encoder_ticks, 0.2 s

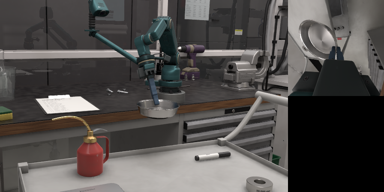R joints 5 41 73 24 56 52, 394 10 988, 22 32 -92, -89 -32 -33, 5. Camera 1600 242 1244, -96 -22 -19, -23 97 3
2099,2516,2884,2322,2681,2635,5

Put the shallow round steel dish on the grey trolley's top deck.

1994,2606,2762,2260,2615,2895,0
